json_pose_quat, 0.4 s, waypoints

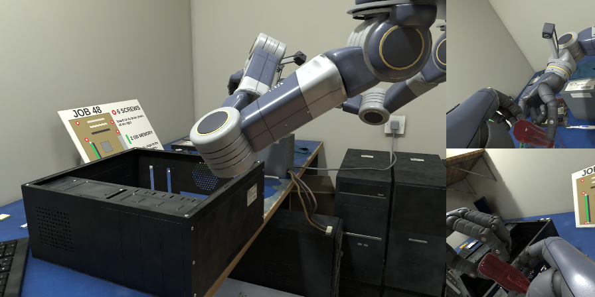R 536 51 255, -63 66 -41, 70 71 6, 24, tips 15 27 124, 24 67 126, 7 65 125, -10 43 56, -22 42 51. L 519 72 297, 35 -27 -90, -82 37 -43, 35, tips 15 -22 124, 21 -72 125, 5 -71 125, -13 -72 121, -28 -74 109. Base. Camera -177 801 411, 72 -65 -24, -67 -74 -2
{"right": {"position": [0.536, 0.051, 0.255], "rotation": [0.493, -0.303, -0.783, -0.229], "gripper": 0.024, "thumb": [0.015, 0.027, 0.124], "index": [0.024, 0.067, 0.126], "middle": [0.007, 0.065, 0.125], "ring": [-0.010, 0.043, 0.056], "little": [-0.022, 0.042, 0.051]}, "left": {"position": [0.519, 0.072, 0.297], "rotation": [0.078, -0.520, 0.824, -0.211], "gripper": 0.035, "thumb": [0.015, -0.022, 0.124], "index": [0.021, -0.072, 0.125], "middle": [0.005, -0.071, 0.125], "ring": [-0.013, -0.072, 0.121], "little": [-0.028, -0.074, 0.109]}, "base": [0.000, 0.000, 0.000]}

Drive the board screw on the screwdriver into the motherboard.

{"right": {"gripper": 0.009, "thumb": [0.020, 0.053, 0.115], "index": [0.021, 0.051, 0.121], "middle": [0.005, 0.056, 0.121], "little": [-0.021, 0.042, 0.051]}, "left": {"position": [0.513, 0.064, 0.298], "rotation": [0.085, -0.523, 0.823, -0.205], "index": [0.021, -0.073, 0.125], "middle": [0.005, -0.072, 0.125], "ring": [-0.013, -0.073, 0.121]}, "base": [0.000, 0.000, 0.001]}
